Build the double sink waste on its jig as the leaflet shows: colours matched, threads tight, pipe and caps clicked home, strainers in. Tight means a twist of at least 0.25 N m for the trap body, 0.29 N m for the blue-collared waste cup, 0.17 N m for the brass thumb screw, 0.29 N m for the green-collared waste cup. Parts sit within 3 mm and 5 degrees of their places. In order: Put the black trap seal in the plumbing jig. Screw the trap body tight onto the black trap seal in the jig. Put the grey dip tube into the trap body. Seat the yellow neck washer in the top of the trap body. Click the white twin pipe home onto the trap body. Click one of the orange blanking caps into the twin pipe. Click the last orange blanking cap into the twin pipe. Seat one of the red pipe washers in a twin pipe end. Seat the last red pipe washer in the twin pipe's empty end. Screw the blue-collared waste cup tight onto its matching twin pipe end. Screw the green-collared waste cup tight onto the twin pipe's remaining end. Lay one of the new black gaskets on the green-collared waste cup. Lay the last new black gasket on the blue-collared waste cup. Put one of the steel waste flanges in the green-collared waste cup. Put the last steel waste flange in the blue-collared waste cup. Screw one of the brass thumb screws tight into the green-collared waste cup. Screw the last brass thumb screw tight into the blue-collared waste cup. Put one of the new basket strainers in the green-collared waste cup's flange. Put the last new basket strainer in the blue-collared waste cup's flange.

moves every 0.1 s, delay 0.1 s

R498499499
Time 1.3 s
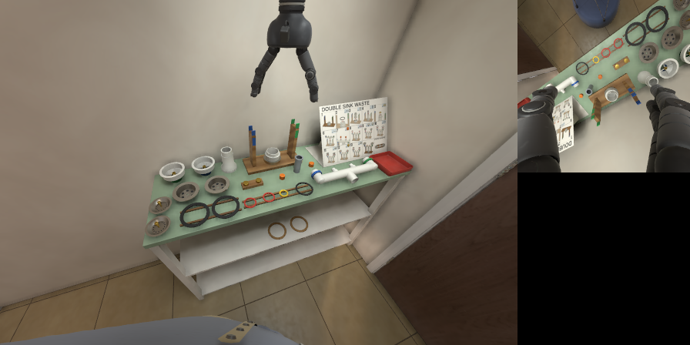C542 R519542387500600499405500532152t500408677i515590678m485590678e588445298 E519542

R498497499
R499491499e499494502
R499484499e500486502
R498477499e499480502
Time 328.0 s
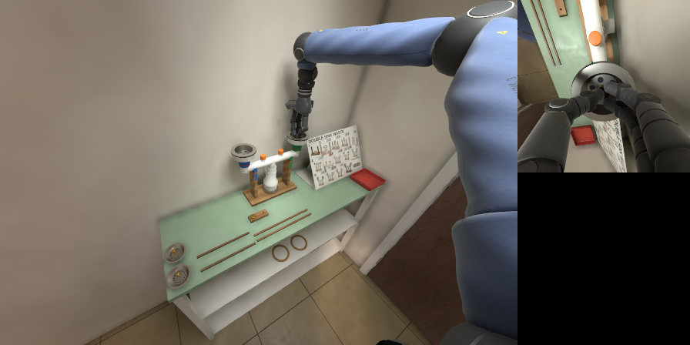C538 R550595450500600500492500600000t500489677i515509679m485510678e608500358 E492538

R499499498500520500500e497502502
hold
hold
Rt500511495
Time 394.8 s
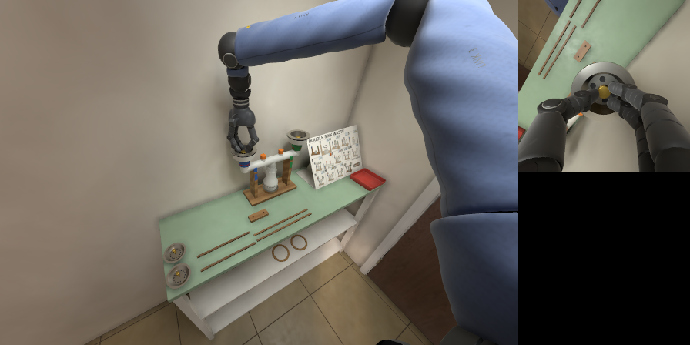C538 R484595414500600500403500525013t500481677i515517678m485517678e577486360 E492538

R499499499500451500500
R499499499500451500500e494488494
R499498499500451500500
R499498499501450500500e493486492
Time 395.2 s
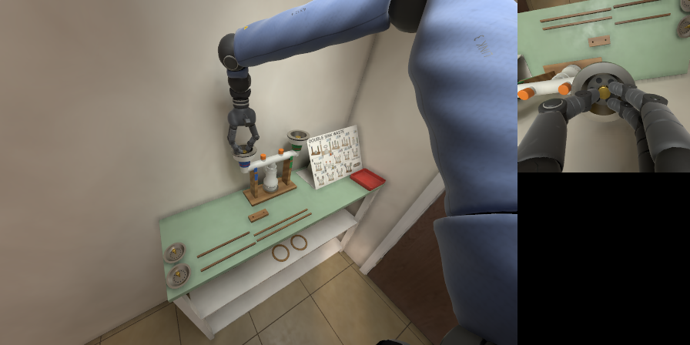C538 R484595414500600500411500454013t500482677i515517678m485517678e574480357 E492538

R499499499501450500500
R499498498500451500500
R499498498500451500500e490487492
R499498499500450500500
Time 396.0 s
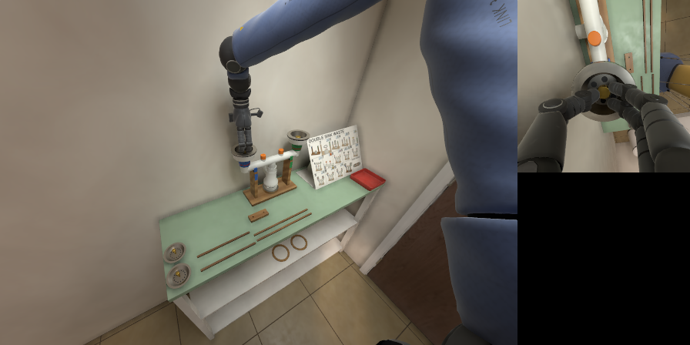C538 R484595414500600499543499410013t500482677i515517678m485517678e565466348 E492538

R499498498501449500500e486486490
R499498499501448500500
R499498498500448500500
R499499498500448500500e482488488
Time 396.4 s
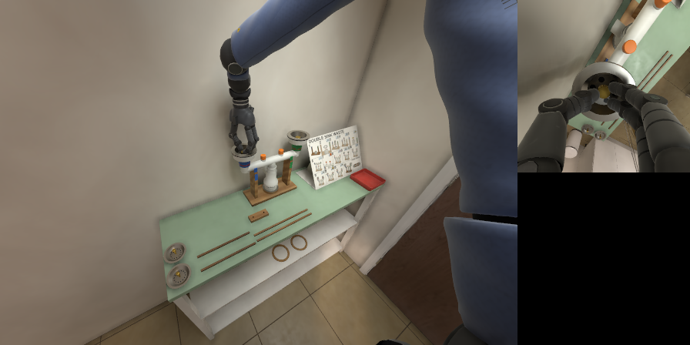C538 R484595414500600500594500466013t500482677i515517678m485517678e559459342 E492538

R499499499500447500500
R499498499500448500500
R499499499501450500500e490495495
R499499498500451500500e498501501
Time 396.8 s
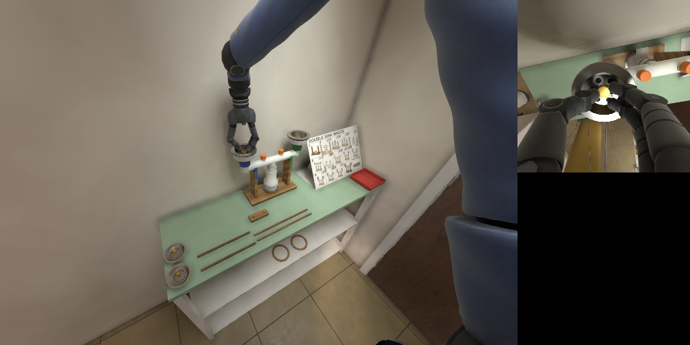C538 R484595414501600500591500542013t500482677i515517678m485517678e552454337 E492538

R500501498500452500500e500504504
R499502499500454500500e500504504
R499501499500469500500
R499499499500487500500
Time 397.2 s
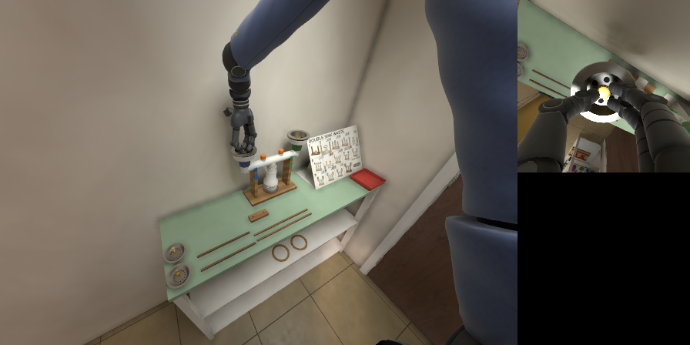C538 R484595414500600500549500587013t500482677i515517678m485517678e552454337 E492538

hold
R499499498
hold
hold
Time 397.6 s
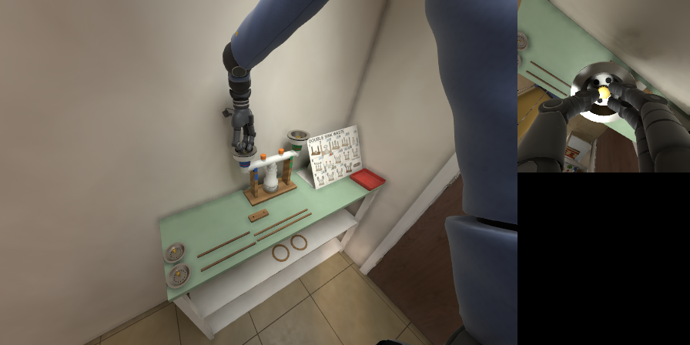C538 R484595414500600500547500588013t500482677i515517678m485517678e552454337 E492538

Rt500501500i500495500m500495500e504507507
R499499499500501500500
Ri500494500m500495500e507509510
Ri500494500m500495500e507509510
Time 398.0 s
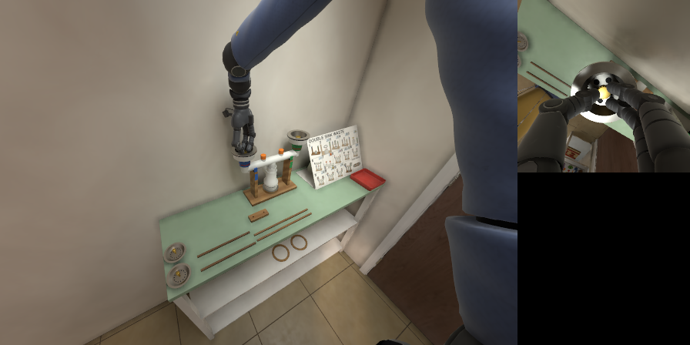C538 R484596414500600500548500588008t500482677i515512678m485513678e554455339 E492538

R499499499500501500500i500494500m500495500e507509509
R498499498500504500500m500495500e508511510
R498499498500516500500t500506498i500496498m500498499e517520518
R499500498500531500500t500507498i500495497m500497498
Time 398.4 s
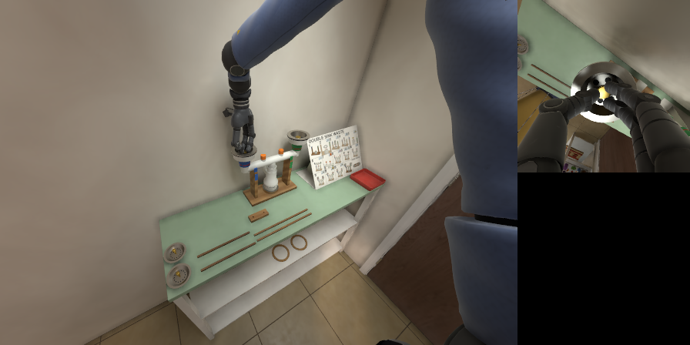C538 R484595414500600500557500582004t500483677i515510679m485510679e560460343 E492538

R499500499500543500500t500506498
R499499497500549500500t500505498i500496498m500496498
R499500497500552500500i500495498m500495498
R499500498499552500500t500504498m500494497
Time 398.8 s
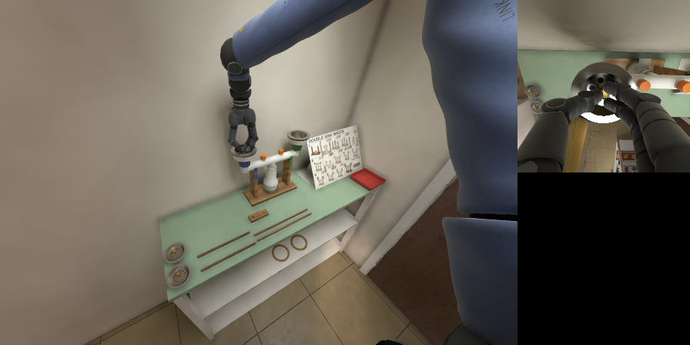C538 R484595414499600500596500526000t500488675i515508678m485510678e567467349 E492538

R498500498499552500500i500495497
R498500498500552500500t500505498i500494497m500493497
R498500498500552500500t500506498e506519512
R498500498499552500500t500507497i500493497m500492497
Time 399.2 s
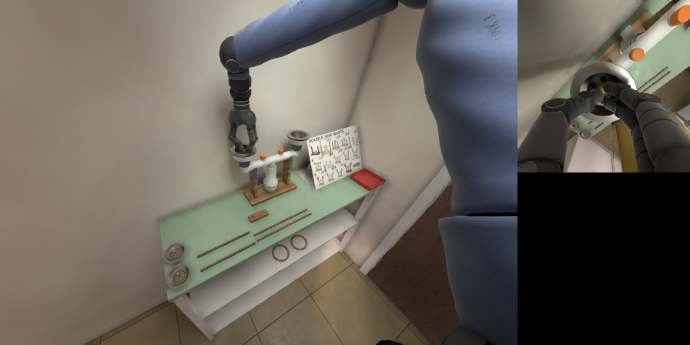C538 R484595414500600500587500452000t500488675i515508677m485510678e572475354 E492538

R498500498499552500500i500492497
R498500499500551500500t500508496i500492496m500491496
R498500499500550500500e504516510
R498500499500550500500t500509496i500490496m500490496
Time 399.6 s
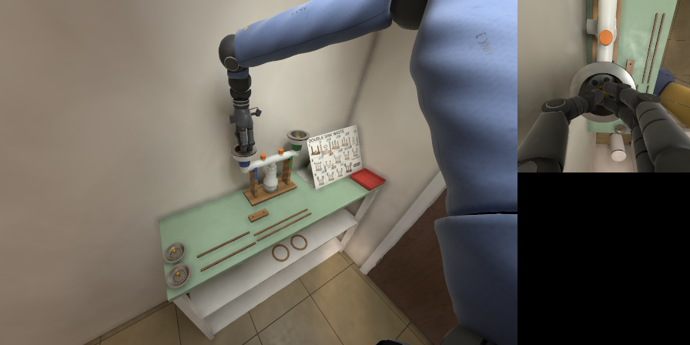C538 R484595414500600500530500405000t500488675i515508677m485510678e575481358 E492538

R498500499500550500500t500510495m500489495
R499500499500549500500e505517509
R499500500500549500500t500512495i500489495m500488495
R499500500500550501500e504516508
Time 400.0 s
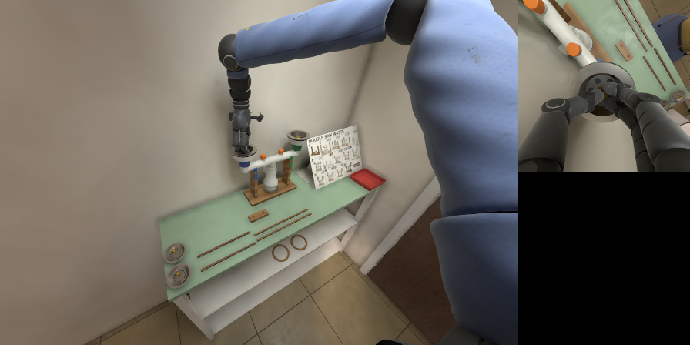C538 R484596414500600500458500409000t500488675i515508678m485510678e577488361 E492538

R499500500500550501500t500513494i500488494m500487494
R499500499500548500500e499501501
R499500499500546500500t500514493i500486493m500485493e496496499
R499500499500539500500e496495498
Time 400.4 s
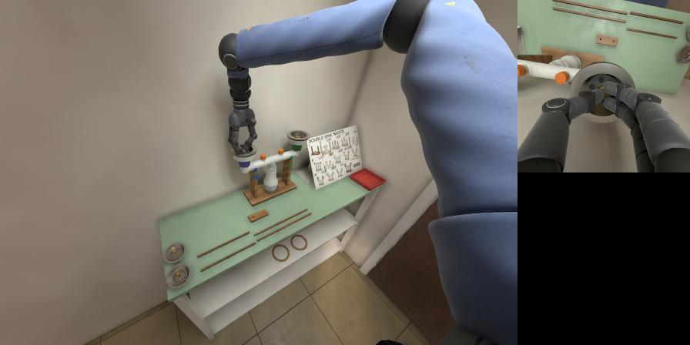C538 R483596414500600500409500459000t500489675i515508678m485511678e578489362 E492538

R500500500500530500500t500515492i500485493m500484493e496489494
R500500499500525500500e492483492
R500500499500523500500t500517491i500484492m500483492e493486493
R500500499500523500500
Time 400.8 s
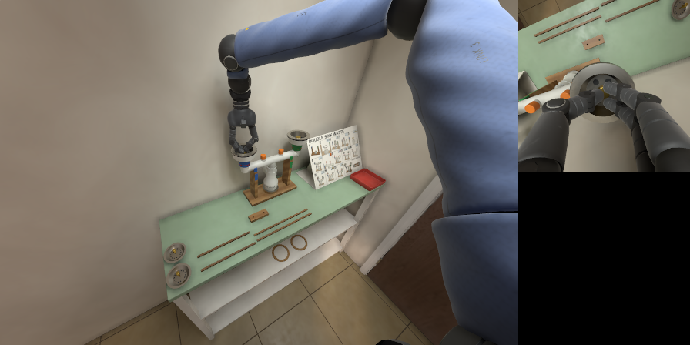C538 R484596414500600500400500498000t500489675i515508678m485511678e576483359 E492538

R500500499500524500500
R500500499500524500500
R500500499500523500500e497502502
R500500499500523499500e493492497
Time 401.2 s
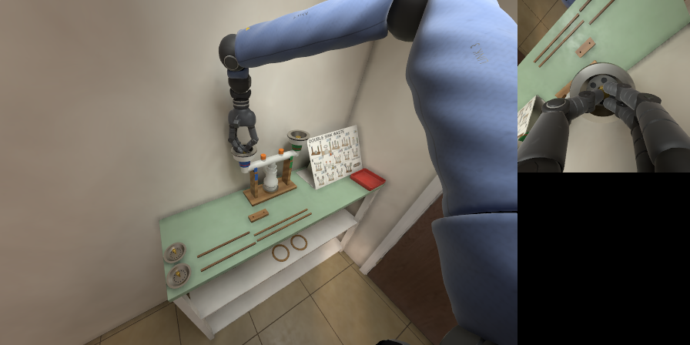C538 R483596414499600500405499532000t500489675i515508678m485511678e577484359 E492538

R500500499500524499500
R500500499500524500500e499504502
R501500499500524500500
R501500499500524500500
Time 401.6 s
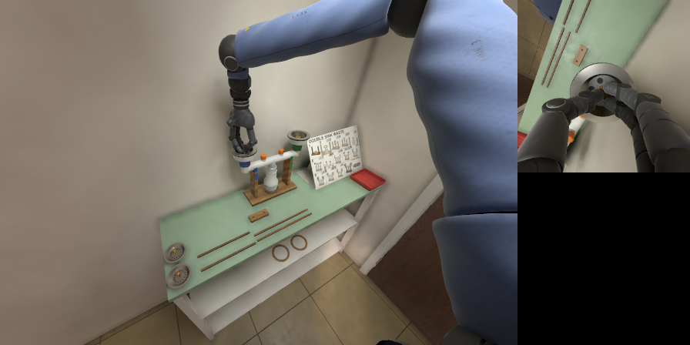C538 R484595414500600500422500563000t500489675i515508678m485511678e576484359 E492538

R500500499500524499500e496497499
R500500499500524499500e493493497
R500500498500524499500
R501500499500519500500
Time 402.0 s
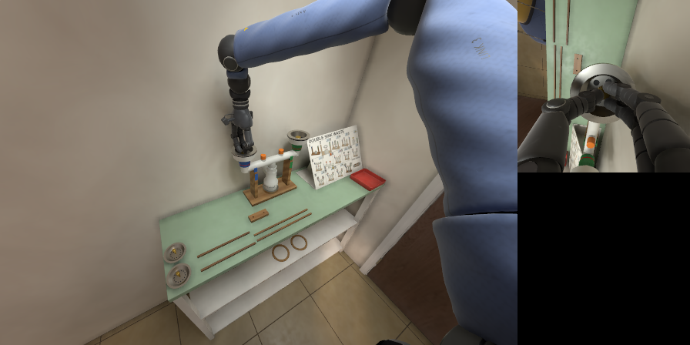C538 R484596414500600500448500585000t500489675i515507677m485512678e576483359 E492538

R501500499500513500500
R501500499500510500500
R501499499500509500500e499502502
R501499499500508500500
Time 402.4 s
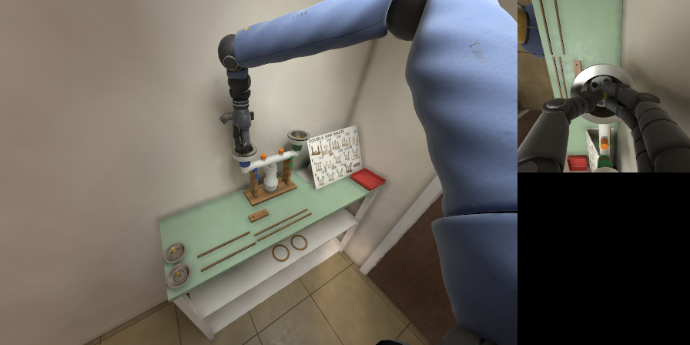C538 R483596414500600500462500593000t500489674i515506677m485512678e576484359 E492538

R501499499500508499500
R501499499500506499500
hold
R499499498500500500500
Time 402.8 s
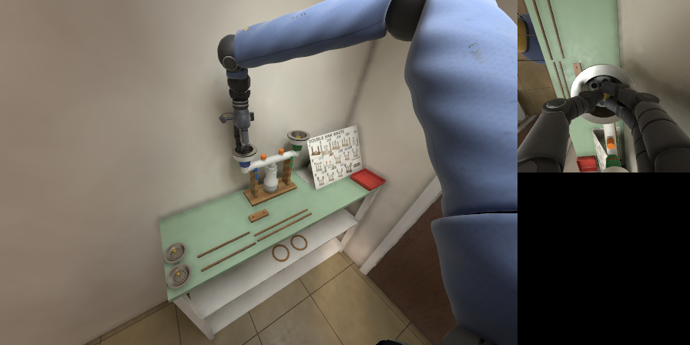C538 R483596414500600500469500595000t500489674i515505677m485512679e576485359 E492538

hold
hold
hold
hold
Rt500517491i500486493m500480491
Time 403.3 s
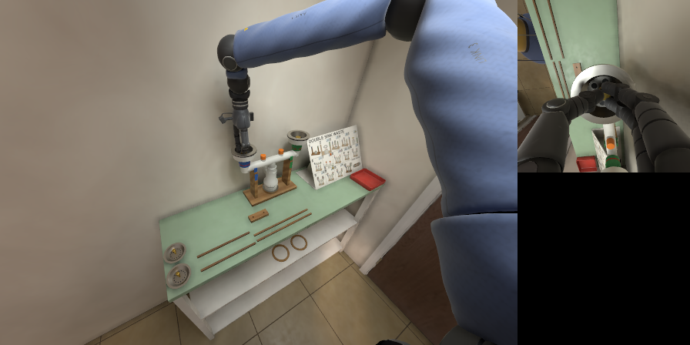C538 R483596414500600500468500595000t500489674i515505677m485512679e576485359 E492538

Rt500514493i500489494m500483492
R500498499t500505498i500499498m500492496
Rt500495502i500509501m500502499
Rt500492502i500512501m500505499
Rt500491503i500513502m500505500
Ri500507501
Rt500498500i500502500
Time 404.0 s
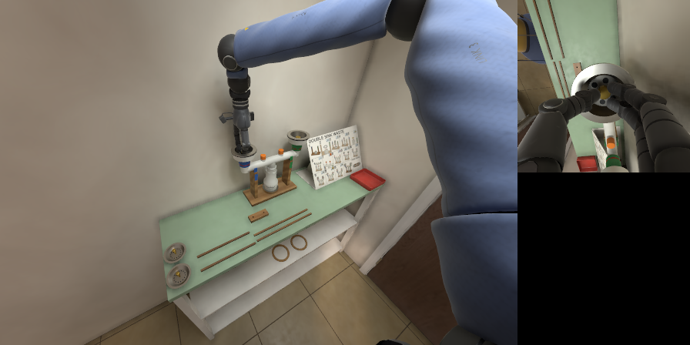C538 R483596414500600500469500595014t500481677i515517678m485517678e576485359 E492538

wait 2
R498498498t500501500i500501501
R498497498
R499496498
hold
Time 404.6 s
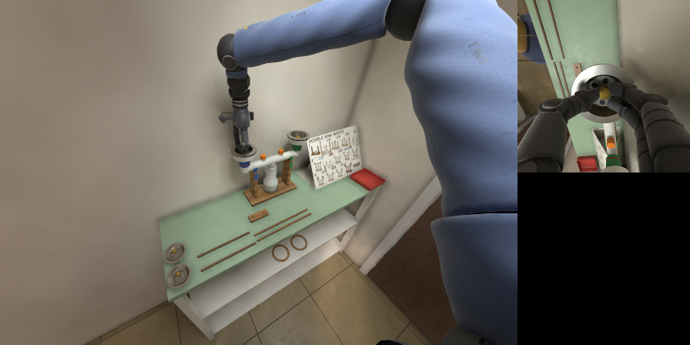C538 R483595414500600500469500595013t500482676i515517678m485517678e576484359 E492538

hold
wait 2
R499499499500497500500
R499498499501482500500
R500497499501465500500e495491495
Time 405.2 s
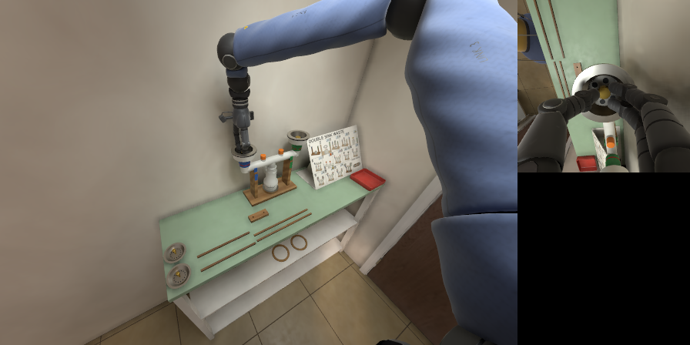C538 R483595414500600500464500593013t500482676i515518679m485517678e576484359 E492538

R500498499500455499500
R499499498500451499500e492488494
R500501499500450500500
R501501500500451500500e494488493
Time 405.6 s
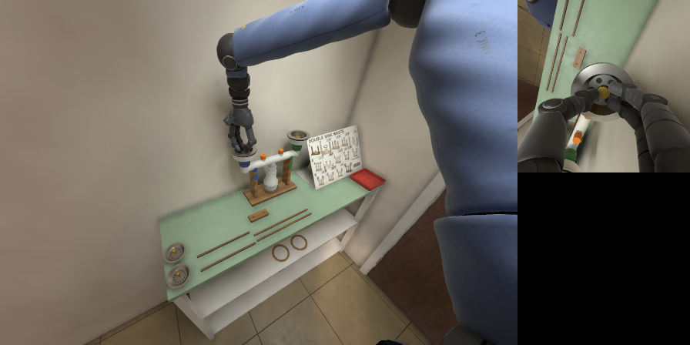C538 R483595414500600500413500550013t500482676i515518679m485517678e573478356 E492538

R500502499500466500500
R499500498501486500500
R499499498
R499499499500500500500
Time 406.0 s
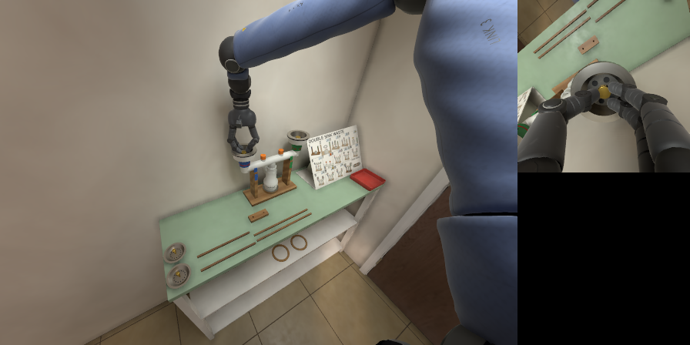C538 R484596414500600501401500512013t500482676i515517678m485517678e572475354 E492538

hold
Rt500501500i500498500m500498500
Rt500505500i500494500m500495500
hold
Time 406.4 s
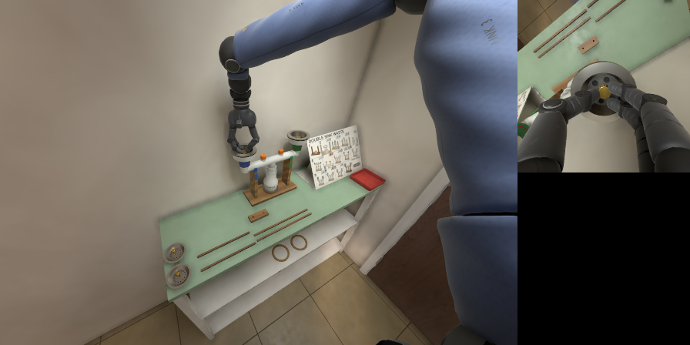C538 R484596414500600500401500512010t500483677i515515678m485516678e572475354 E492538

Rt500502500i500494500m500495500
R499499498500501500500t500499500i500494500m500495500
Ri500499499m500495500
R499499499500501500500t500502499i500497498m500499499
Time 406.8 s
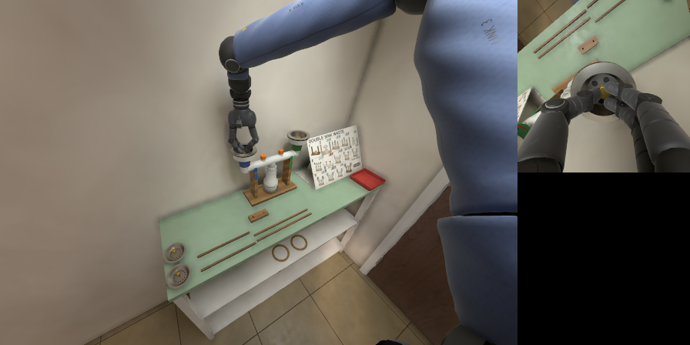C538 R484596414500600500401500513004t500484677i515511679m485511679e572475354 E492538

Rt500512495i500491495m500493496
R499499499500501500500t500518492i500485494m500488494
R499499499500505500500t500517493
R500499498500510500500t500515493i500485493m500487494
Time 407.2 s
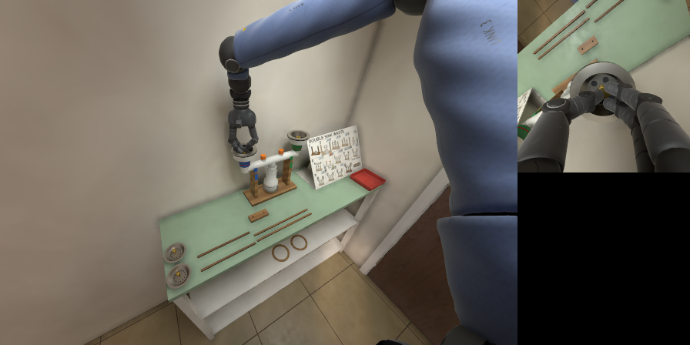C538 R484596414500600500401500516000t500489675i515510678m485510678e572476354 E492538

R500499498501513500500i500485493
R499499499501514500500t500517492i500483492m500485493
R499499499500512500500t500519490i500481491m500482492
R500499500500508500500e497503502
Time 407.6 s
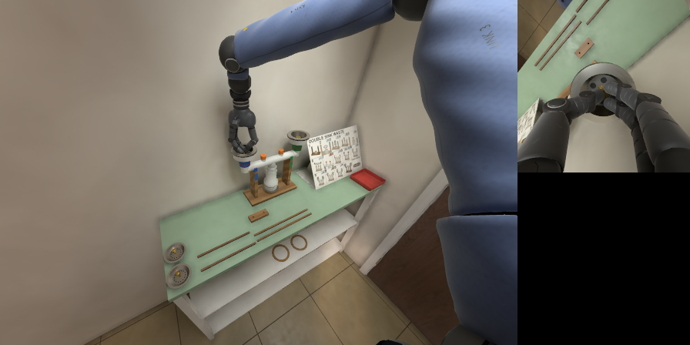C538 R484596414500600501406499533000t500489675i515509678m485511678e574478356 E492538

R499499499500499500500
hold
hold
hold
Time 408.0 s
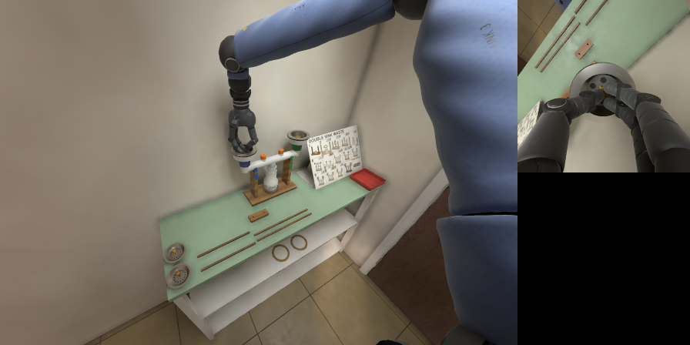C538 R484595414500600500406499533000t500489675i515509678m485511678e573477355 E492538

hold
Ri500482491
R499499499500496499500t500513493i500488493m500488494
R499498499500481499500t500502499i500499498m500498498
R499497499500465500500t500493502i500507500m500505500
R499497499500455500500t500492502i500507500m500507501
